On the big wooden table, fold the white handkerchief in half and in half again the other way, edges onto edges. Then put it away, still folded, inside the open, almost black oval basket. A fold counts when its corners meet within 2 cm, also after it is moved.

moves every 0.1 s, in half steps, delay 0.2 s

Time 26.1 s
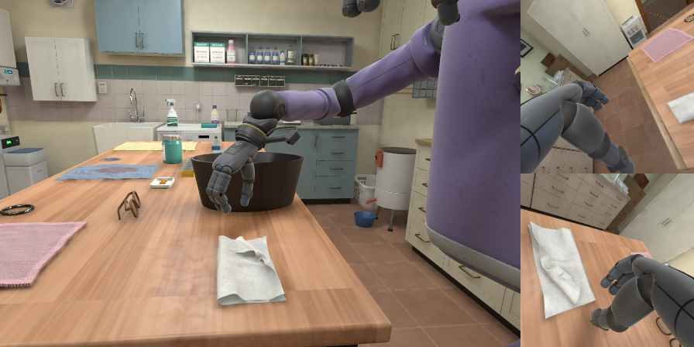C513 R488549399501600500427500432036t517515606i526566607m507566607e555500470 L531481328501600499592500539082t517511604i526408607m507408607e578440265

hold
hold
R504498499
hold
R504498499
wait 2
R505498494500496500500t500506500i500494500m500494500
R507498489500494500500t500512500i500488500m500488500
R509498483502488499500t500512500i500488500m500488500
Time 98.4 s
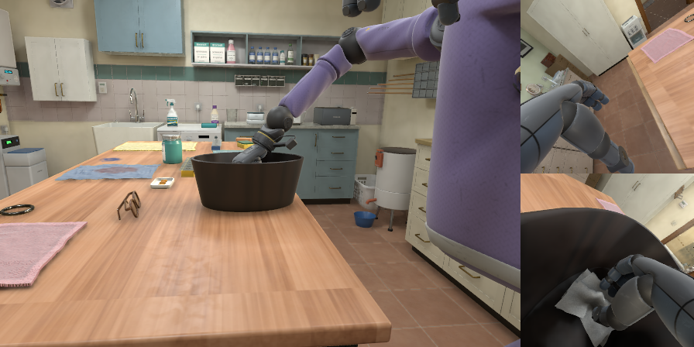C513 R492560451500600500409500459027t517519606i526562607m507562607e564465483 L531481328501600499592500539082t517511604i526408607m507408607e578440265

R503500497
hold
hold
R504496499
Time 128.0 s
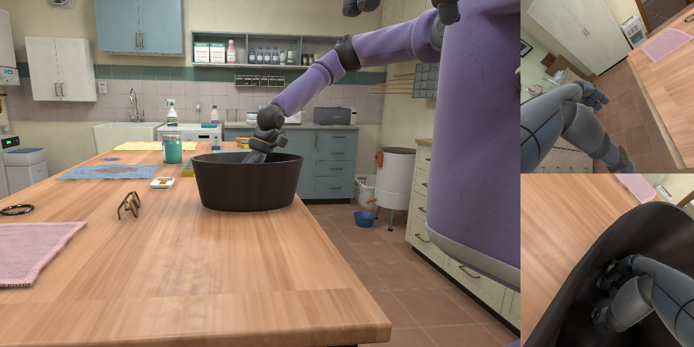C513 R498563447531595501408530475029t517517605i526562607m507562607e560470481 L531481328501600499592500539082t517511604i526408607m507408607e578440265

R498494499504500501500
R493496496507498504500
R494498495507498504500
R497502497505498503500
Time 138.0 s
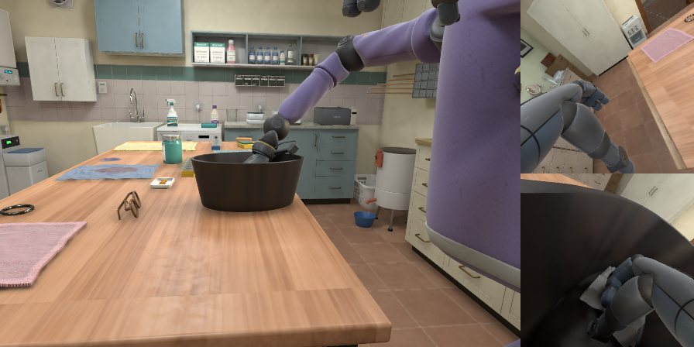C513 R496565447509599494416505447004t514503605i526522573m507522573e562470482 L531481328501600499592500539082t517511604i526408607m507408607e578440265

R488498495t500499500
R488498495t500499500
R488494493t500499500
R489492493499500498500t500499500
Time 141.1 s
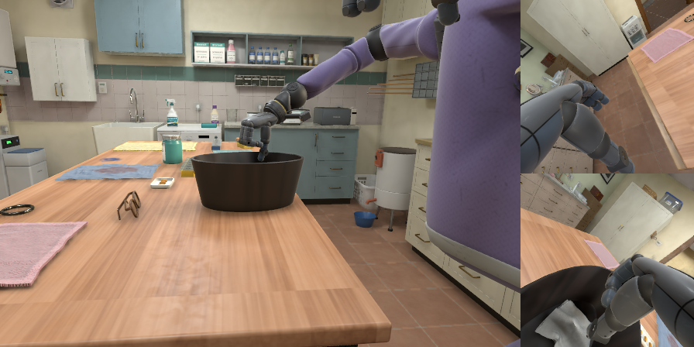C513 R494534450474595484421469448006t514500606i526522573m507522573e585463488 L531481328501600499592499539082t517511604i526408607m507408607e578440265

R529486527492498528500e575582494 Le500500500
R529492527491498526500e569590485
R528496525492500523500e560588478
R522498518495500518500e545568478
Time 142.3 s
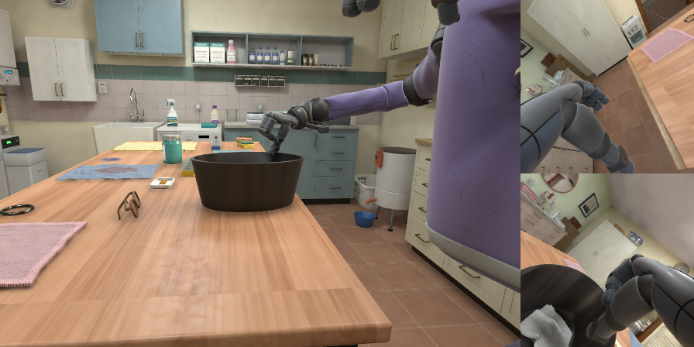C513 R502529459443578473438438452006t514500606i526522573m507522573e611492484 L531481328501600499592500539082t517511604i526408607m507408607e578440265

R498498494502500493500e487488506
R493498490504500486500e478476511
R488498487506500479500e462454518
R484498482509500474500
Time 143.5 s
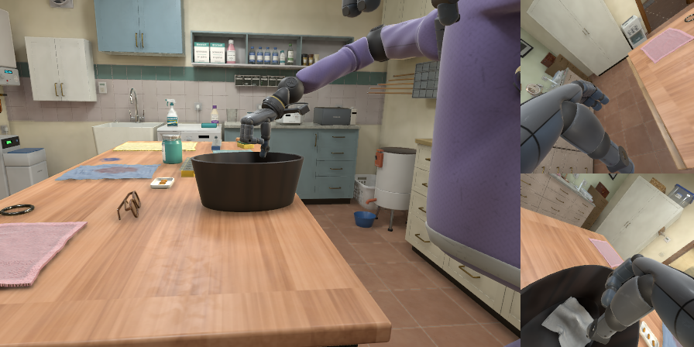C513 R494534450486598487419481445006t514500606i526522573m507522573e583462488 L531481328501600499592500539082t517511604i526408607m507408607e578440265

R500568485510504472500
R501562491509504481500
R503556495504502493500
R504544499
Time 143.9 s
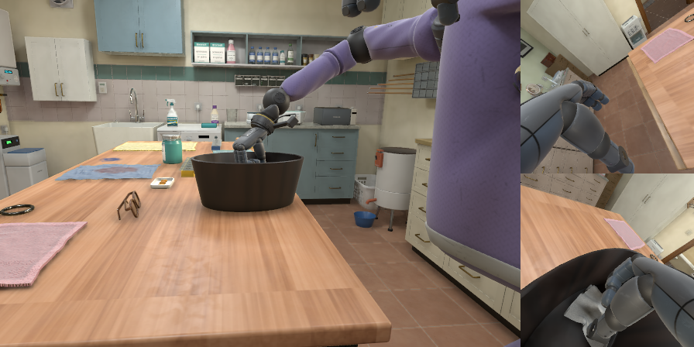C513 R494549446508600494415503447006t514500606i526522573m507522573e569464485 L531481328501600499592500539082t517511604i526408607m507408607e579440265

R502532499
R502524499
R502522499
R502520499
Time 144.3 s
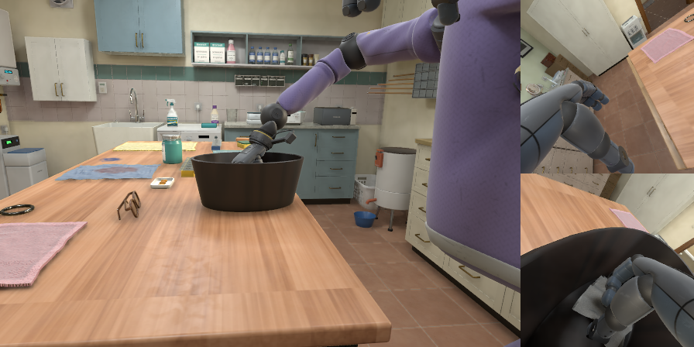C513 R494558446509599495415505447006t514500606i526522573m507522573e564468483 L531481328501600499592500539082t517511604i526408607m507408607e579440265

R502514499
R502506499
R504500499
hold
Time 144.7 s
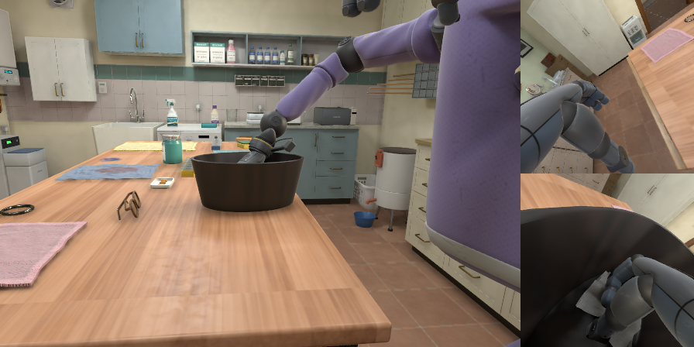C513 R494563446509599495415505447006t514500606i526522573m507522573e562471482 L531481328501600499592500539082t517511604i526408607m507408607e579440265

hold
R497496497
R490496495500502500500
R488498493499504498500
R486498494499504498500
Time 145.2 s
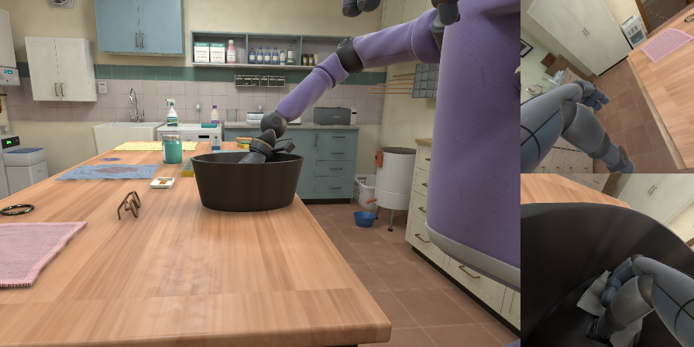C513 R494563446509599495415505447006t514500606i526522573m507522573e562471482 L531481328501600499592500539082t517511604i526408607m507408607e579440265

R486496494498504501500
R486496494
R488496493500504500500
R490498495
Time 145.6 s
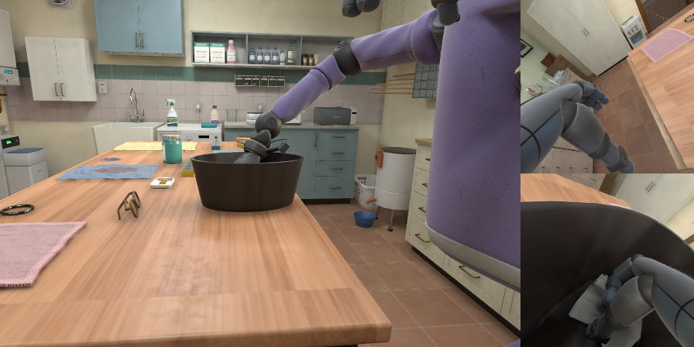C513 R490563445510599494414505450006t514500606i526522573m507522573e560473481 L531481328501600499592500539082t517511604i526408607m507408607e579440265

R495496497
hold
hold
hold
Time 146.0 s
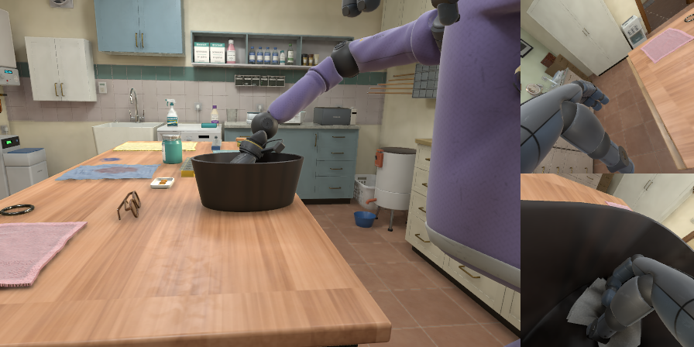C513 R488563444510599493413506451006t514500606i526522573m507522573e559474480 L531481328501600499592500539082t517511604i526408607m507408607e579440265

R502500499
R501504498
R501506498
R501504498
hold
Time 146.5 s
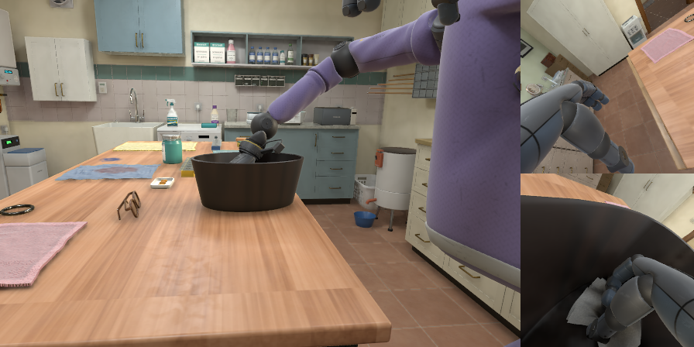C513 R487564444510599493413506451006t514500606i526522573m507522573e558474480 L531481328501600499592500539082t517511604i526408607m507408607e579440265

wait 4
R504498499
hold
hold
R504500499
R509498501
R513498502
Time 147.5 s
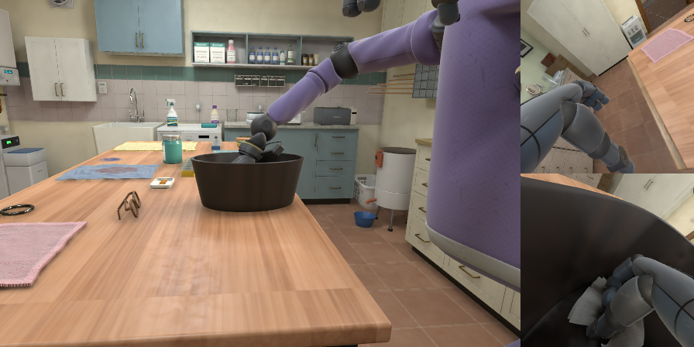C513 R487565444510599494413506451007t514500605i526522573m507522573e558475479 L531481328501600499592500539082t517511604i526408607m507408607e578440265

R513498502
R513498502t501497500
R513498502t502497500
R513498502
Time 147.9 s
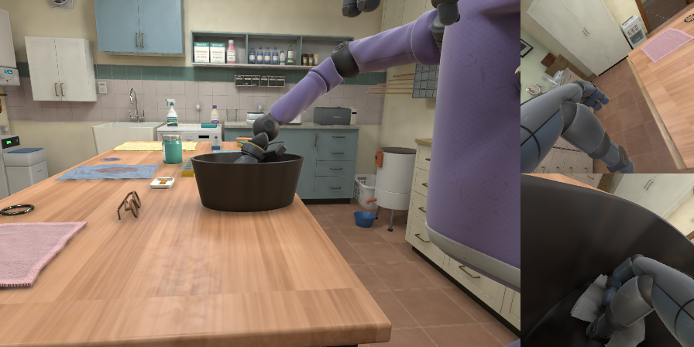C513 R489565445510599494413506451006t514500605i526522573m507522573e559474480 L531481328501600499592500539082t517511604i526408607m507408607e578440265

R513498502
R513498502t501498500
R513498502
R511498503
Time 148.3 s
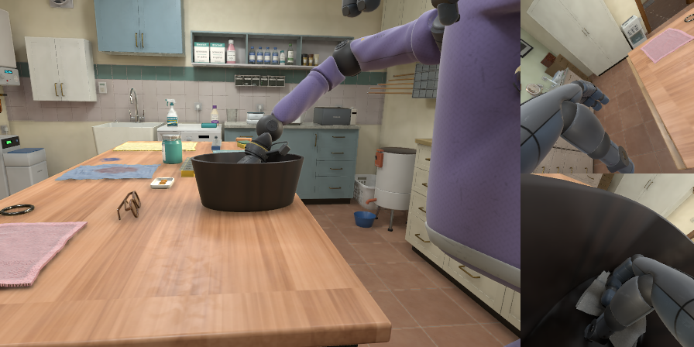C513 R491565446510599494413506451009t515498606i526522573m507522573e560473481 L531481328501600499592500539082t517511604i526408607m507408607e578440265

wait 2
Rt500499499
hold
R502492499t501511500i500529529m500527528
R502484499t501513501i500541534m500541534
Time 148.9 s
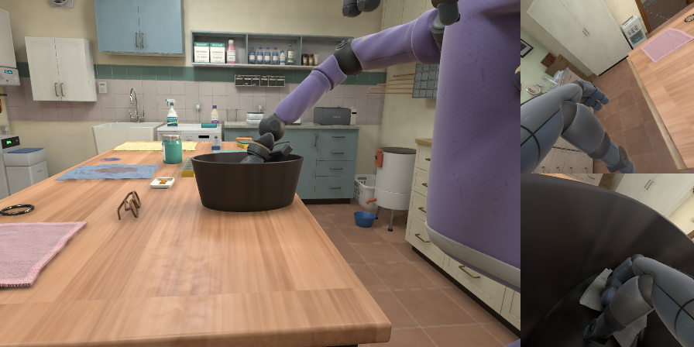C513 R493565446510599494413506451010t516496605i526522573m507522573e561472481 L531481328501600499592500539082t517511604i526408607m507408607e578440265

R501470498t501512501
R501456498t500508500
R500446500500504500500t500505500
R500442500500512500500t500505499
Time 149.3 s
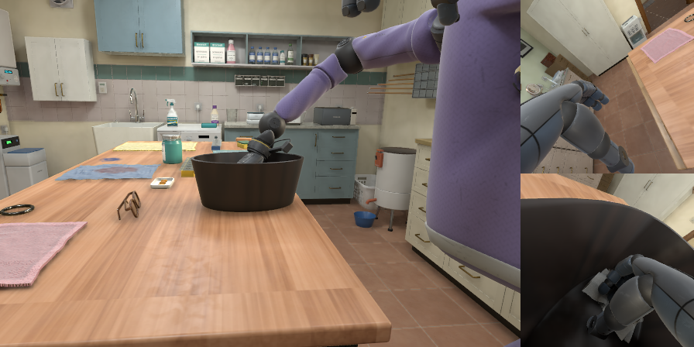C513 R493563446510599493413506451033t517507606i526556605m507556605e562471482 L531481328501600499592500539082t517511604i526408607m507408607e578440265

R501448498502520499500t500498500i500498500m500498500
R500454494501528498500t500503499i500492498m500494499
R500458492501532496500t500505500i500501500m500501500
R498460494501532496500t500505500
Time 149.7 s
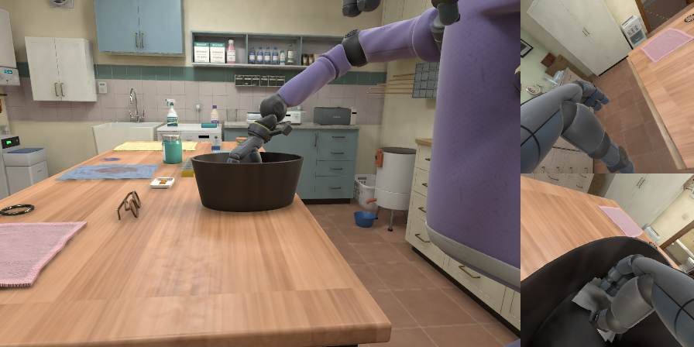C513 R492552447510599494409506459034t517513606i526562607m507562607e566466484 L531481328501600499592500539082t517511604i526408607m507408607e579440265

R498466494501528498500
R501476496502520499500
R501486498502510499500
R502492499500504500500
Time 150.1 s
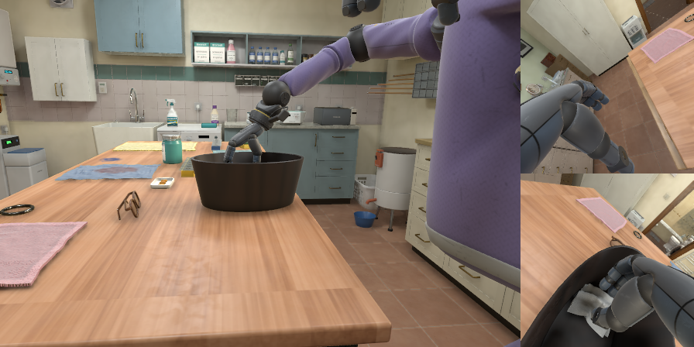C513 R491545446511599493403509478030t517517606i526562607m507562607e568463484 L531481328501600499592500539082t517511604i526408607m507408607e579440265

hold
hold
hold
hold
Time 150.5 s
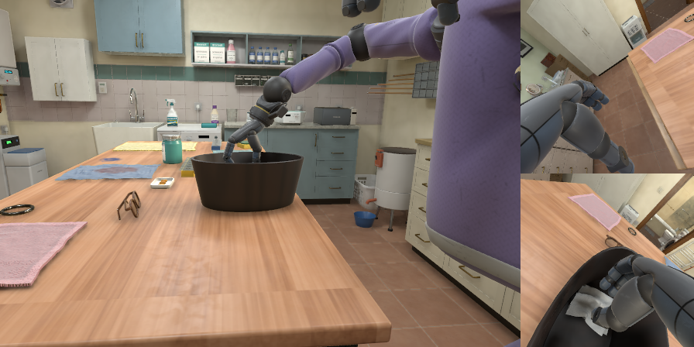C513 R491542446511599493402510485030t517517606i526563607m507563607e569462484 L531481328501600499592500539082t517511604i526408607m507408607e578440265

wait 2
R510500499501502498500
R518506499502504493500
R532514501504506486500
R544522501505508482500
R548530500506510479500
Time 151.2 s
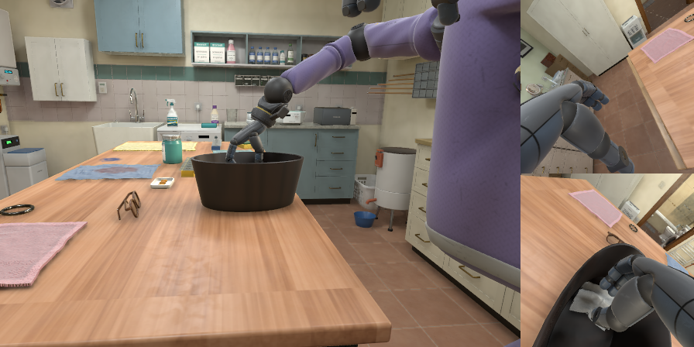C513 R493544446514599494402513487030t517517606i526563607m507563607e569462484 L531481328501600499592500539082t517511604i526408607m507408607e578440265

R546538501507510481500
R535546498506506486500
R522548496506504492500
R511540495505504496500
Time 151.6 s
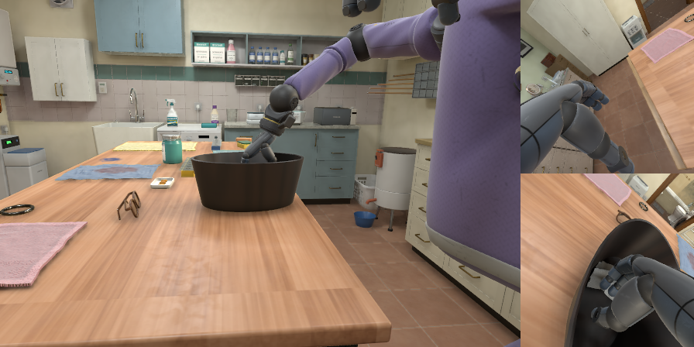C513 R502550446526596496404526494030t517517606i526563607m507563607e568463484 L531481328501600499592500539082t517511604i526408607m507408607e579440265

R509530495
R507520496502500499500
R503514497502500499500
R499506498
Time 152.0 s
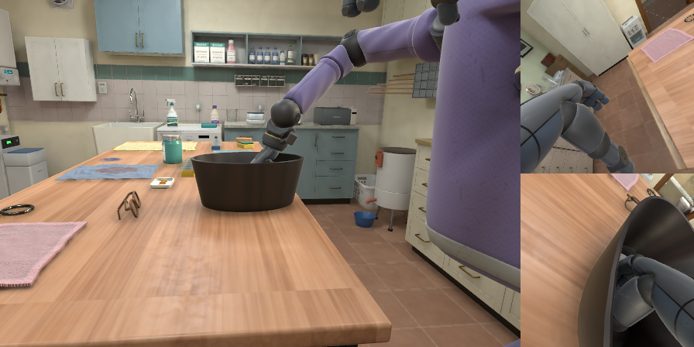C513 R505560446531595499405531498030t517517606i526563607m507563607e565466483 L531481328501600499592500539082t517511604i526408607m507408607e578440265

R493500496
R488496495
R488496495
R488496495
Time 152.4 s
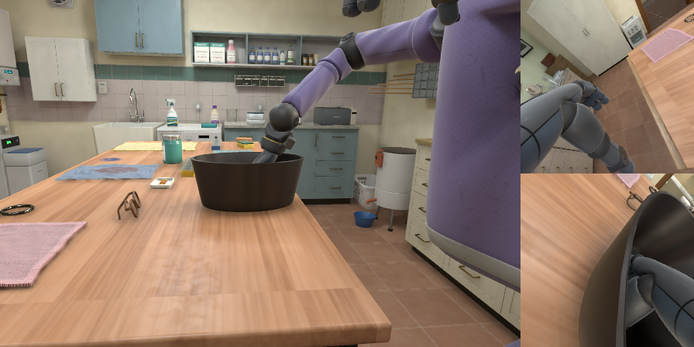C513 R504562445531595500405531498030t517517606i526563607m507563607e563468483 L531481328501600499592500539082t517511604i526408607m507408607e578440265

R488496493
R488496493
R488494495
R487494498
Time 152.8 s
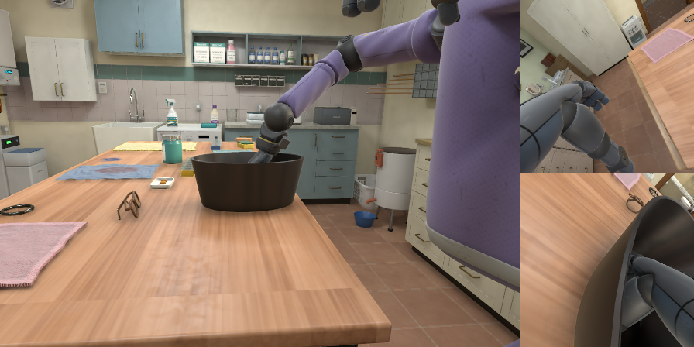C513 R501562444531595500405531498030t517517606i526563607m507563607e562470482 L531481328501600499592500539082t517511604i526408607m507408607e578440265

R487494498
R489496497
R491496497
hold
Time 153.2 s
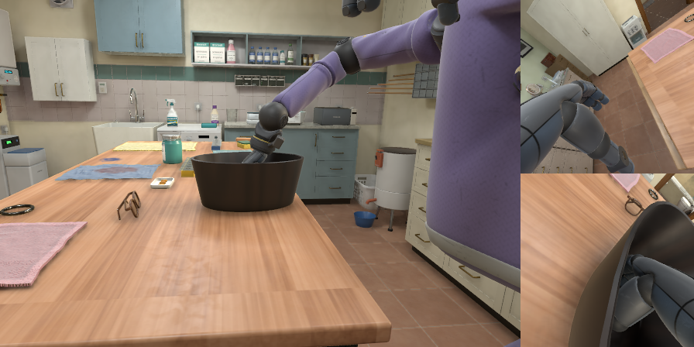C513 R498561444531595500405531498030t517517606i526563607m507563607e560472481 L531481328501600499592500539082t517511604i526408607m507408607e578440265

hold
hold
R504498501494502500500
R502498501485502498500
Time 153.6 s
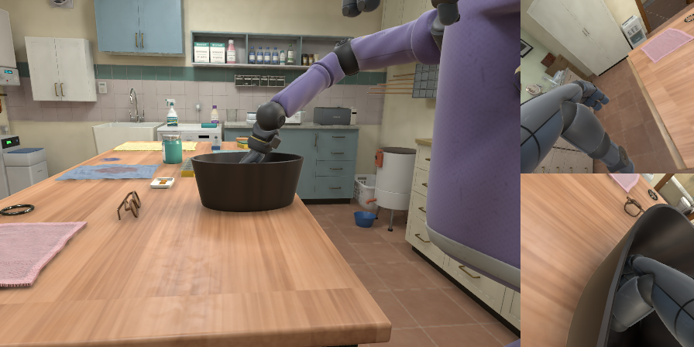C513 R496561443531595500405531498030t517517606i526563607m507563607e559472480 L531481328501600499592500539082t517511604i526408607m507408607e578440265

R501498504479502498500
R502496506477502501500
R504496505479502500500
R503498503484502501500
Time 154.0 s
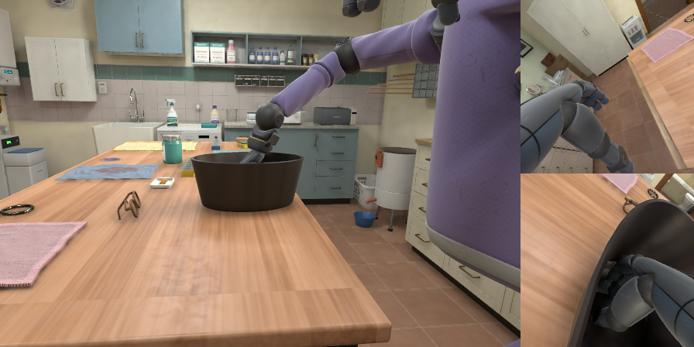C513 R496561443532594488405532495030t517517606i526563607m507563607e560472481 L531481328501600499592500539082t517511604i526408607m507408607e578440265

R502498501492502500500
hold
hold
R501494496508498500500
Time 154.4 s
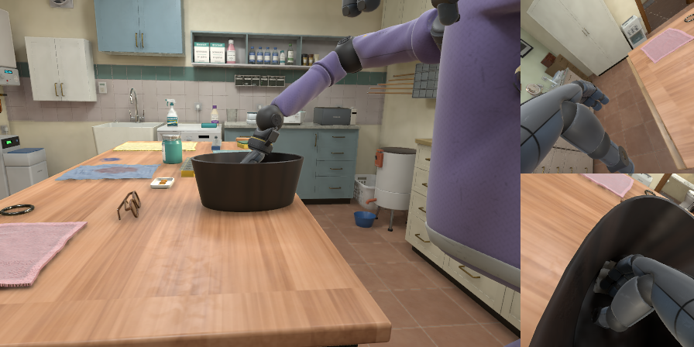C513 R497561444532592478405531493030t517517606i526563607m507563607e561471481 L531481328501600499592500539082t517511604i526408607m507408607e579440265

R501492496517494501500
R501492496520488502500
R501492496521486502500
R499494496520486502500
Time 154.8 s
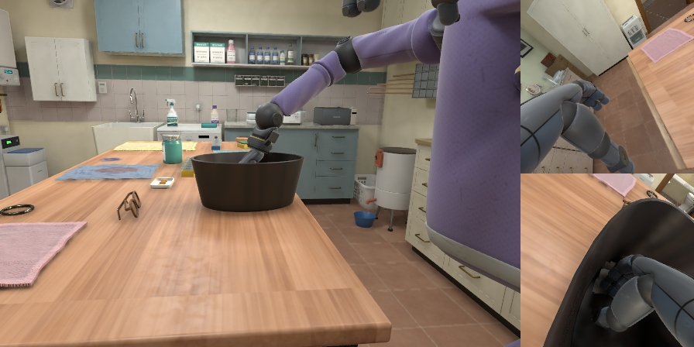C513 R496561444532594487405531493030t517517606i526563607m507563607e561471481 L531481328501600499592500539082t517511604i526408607m507408607e579440265

R497496497515486502500
R495498497509488501500
R498500499504490501500
R499502498502492501500
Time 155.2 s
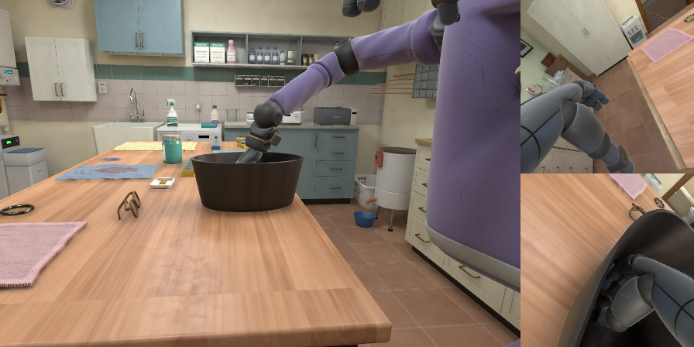C513 R495560444531595502406531487030t517517606i526563607m507563607e559472480 L531481328501600499592500539082t517511604i526408607m507408607e578440265

R502504499
R504506499
R504504499
hold
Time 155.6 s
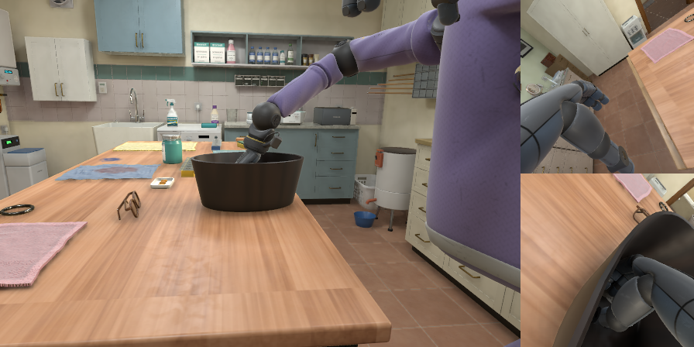C513 R495562444530595505406531483030t517517606i526563607m507563607e559473480 L531481328501600499592500539082t517511604i526408607m507408607e578440265

hold
Ri500501500m500501500
R504500499
hold
R504500499
hold
Ri500502500m500502500
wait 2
R506500500i500502501m500502501
R511500503501496498500
R514500504501492498500
R516500505501490498500
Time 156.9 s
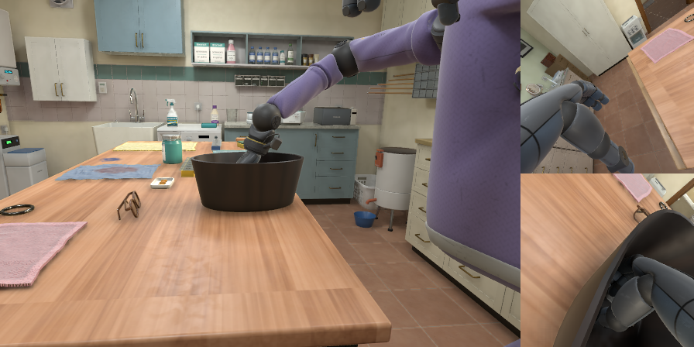C513 R495562444530595505406530483030t517517606i526563606m507563606e558473480 L531481328501600499592500539082t517511604i526408607m507408607e578440265

R516500505502490499500
R516500504500490500500
R516498504499490498500
R516498505499490498500
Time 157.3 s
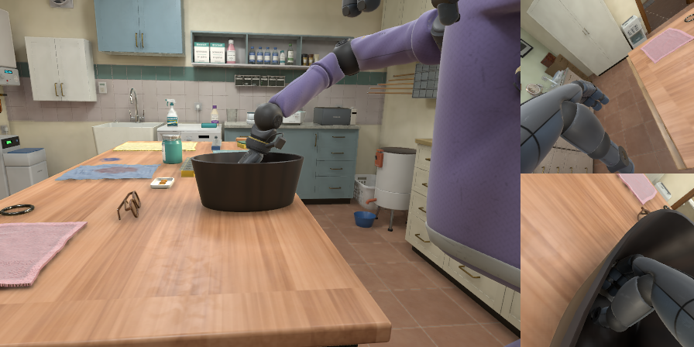C513 R497562445530595507408531477031t517517606i526564607m507564607e560472481 L531481328501600499592500539082t517511604i526408607m507408607e578440265

R516498505499490498500
R514498506500490500500
R514498504500490500500i500499500m500499500
R514498504500490500500
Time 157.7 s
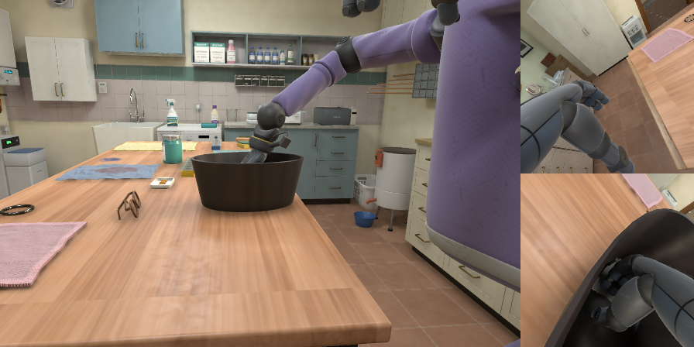C513 R499562446530595509410531470031t517517606i526564607m507564607e561471481 L531481328501600499592500539082t517511604i526408607m507408607e578440265

R514498504500490500500
R514498504500490500500
R513498502499492498500
R513496502499492498500
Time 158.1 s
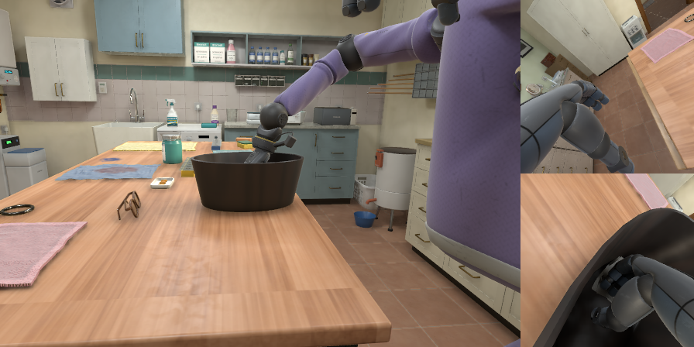C513 R501562447529595511412531463031t517517606i526563607m507563607e562469482 L531481328501600499592500539082t517511604i526408607m507408607e578440265

R512498505500490500500
R512498505500490500500
R514498504500490500500
R514498504500490500500
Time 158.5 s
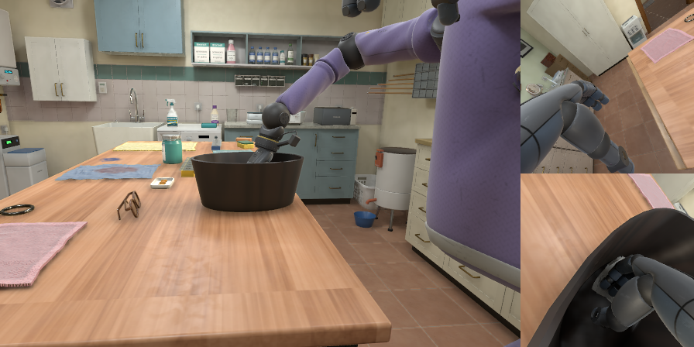C513 R503562448529595512415531458030t517517606i526563607m507563607e563468482 L531481328501600499592500539082t517511604i526408607m507408607e578440265

R511498503500494500500
hold
hold
hold
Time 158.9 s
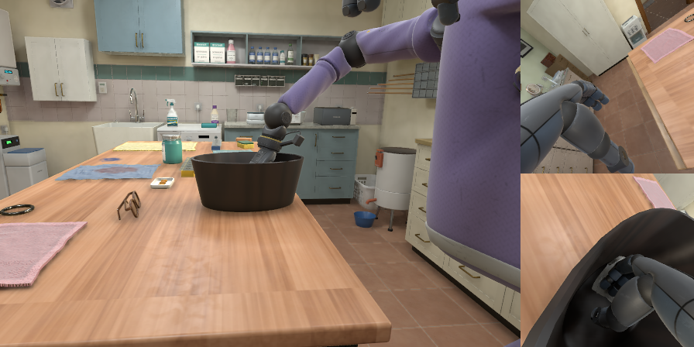C513 R506562450528595514418531452030t517517606i526563607m507563607e564467483 L531481328501600499592500539082t517511604i526408607m507408607e578440265

R502488499
R502478499
R501460498
R497448497
R488446495495510506500
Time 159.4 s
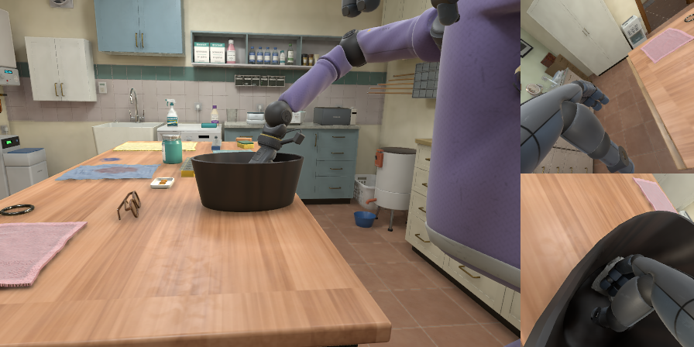C513 R506560450528595514418531452030t517517606i526563607m507563607e565466483 L531481328501600499592500539082t517511604i526408607m507408607e578440265

R480452496491522511500
R475458495488528516500
R474462496488530516500
R475464493490528514500
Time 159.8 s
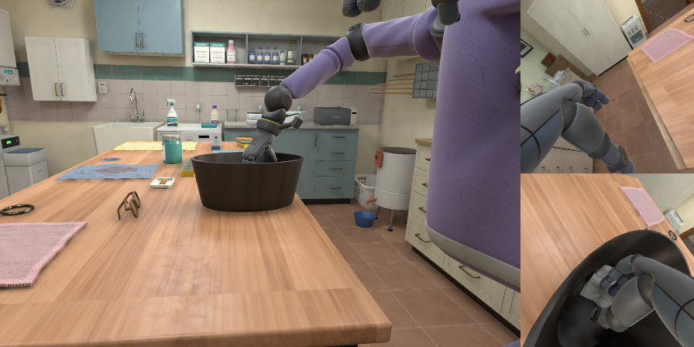C513 R503550449525596509414527457030t517517606i526563607m507563607e568462484 L531481328501600499592500539082t517511604i526408607m507408607e579440265

R477468494490526514500
R484476496493520511500
R493484496495512506500
R498490499
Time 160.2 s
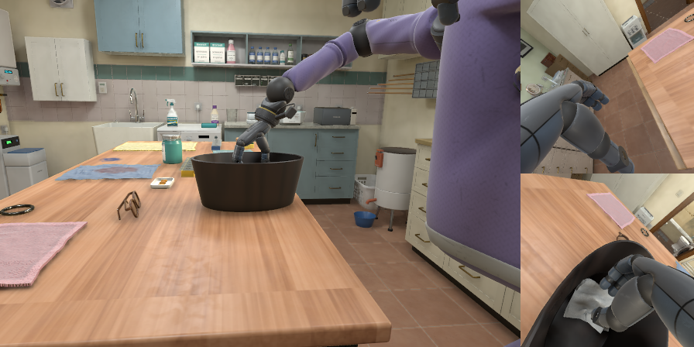C513 R496543448515599497404514475030t517517606i526563607m507563607e571459485 L531481328501600499592500539082t517511604i526408607m507408607e578440265

R502494499499502502500
hold
hold
Rt499493500i500494500m500494500
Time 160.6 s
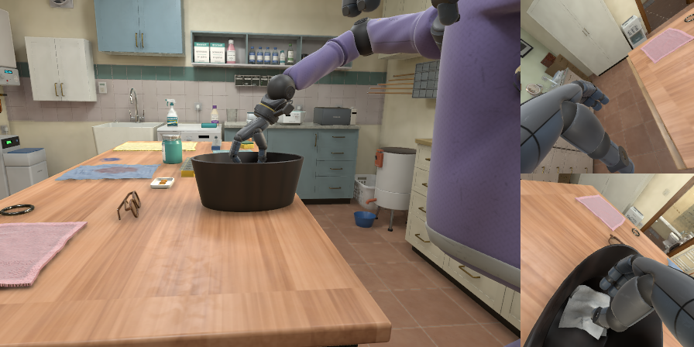C513 R495541447513599494403511480030t517517606i526563607m507563607e571459485 L531481328501600499592500539082t517511604i526408607m507408607e578440265

Rt497483501i500489499m500489499
Rt496484501i500485495m500485495
Rt497485499i500485494m500485494
Rt497486497i500486493m500486493
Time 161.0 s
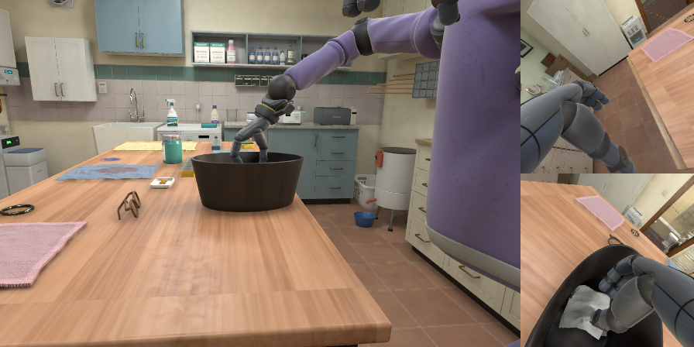C513 R495541447512599494402510481031t517514606i526560607m507560607e571459485 L531481328501600499592500539082t517511604i526408607m507408607e578440265

Ri500487492m500487492
Ri500488491m500488491
Ri500488490m500488490
Rt500499500i500489490m500489490
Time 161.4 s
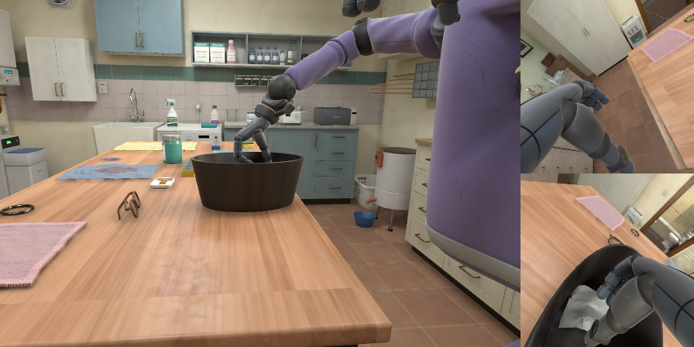C513 R495541447512599494402510481032t512492605i526539598m507539598e571459485 L531481328501600499592500539082t517511604i526408607m507408607e578440265

Ri500491489m500490489
Ri500494491m500493490
Ri500497493m500496492
Ri500499494m500498493
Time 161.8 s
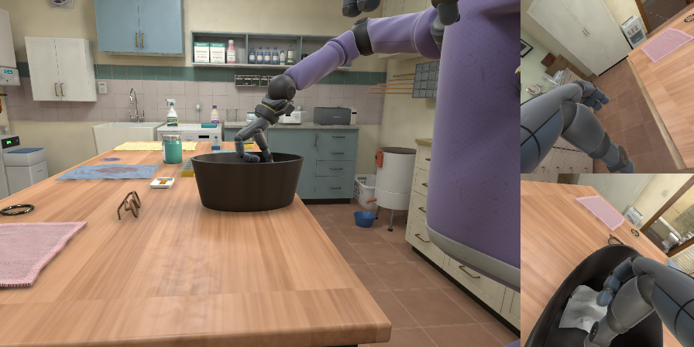C513 R495541447512599494402510481020t512489604i526525586m507525586e571459485 L531481328501600499592500539082t517511604i526408607m507408607e578440265

R502500499502496499500i500500495m500499494
R504502499502490501500i500501495m500500494
R504504499506482505500
R504506501506476506500
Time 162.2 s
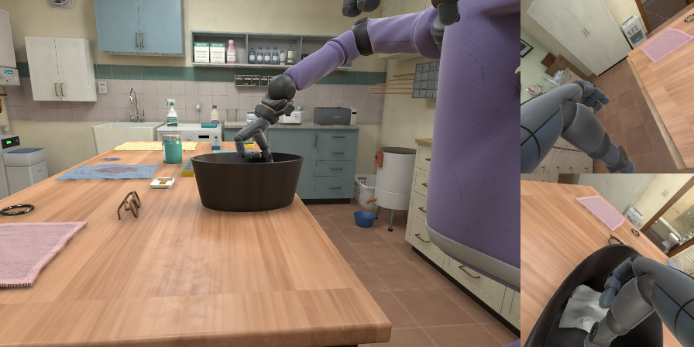C513 R495542447512599494403511479017t512490604i526522577m507522577e571459485 L531481328501600499592500539082t517511604i526408607m507408607e578440265

R506510500508470506500
R506512500508468506500
R504512501508466506500
R504510501509466508500
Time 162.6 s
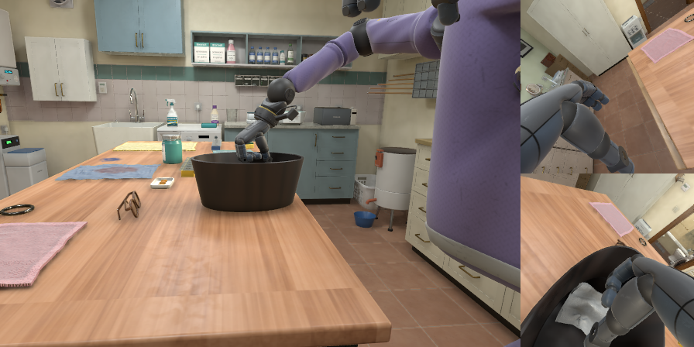C513 R495544448509600500407508463017t512490604i526522573m507522573e570459485 L531481328501600499592500539082t517511604i526408607m507408607e578440265

R506512498509466508500
R506512500509468508500
R506510500508468506500
R506512500508468506500
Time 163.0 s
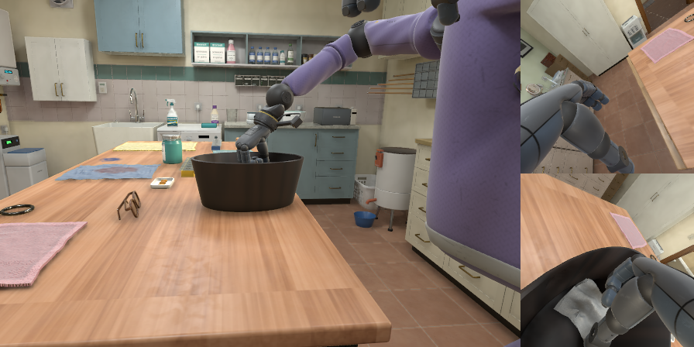C513 R496547448503600507419507442017t512489604i526522573m507522573e569461484 L531481328501600499592500539082t517511604i526408607m507408607e578440265

R504516501508468506500
R504520501508472506500
R505532503506484505500
R505542503
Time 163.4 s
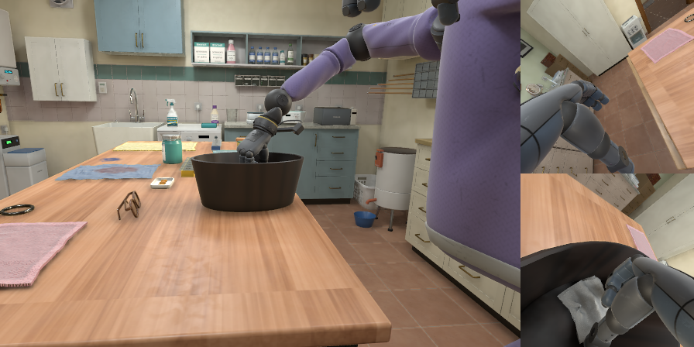C513 R496550448496599512435507425017t512489604i526522573m507522573e568463484 L531481328501600499592500539082t517511604i526408607m507408607e578440265

R503536503
R503520503
R502506501
R504500499
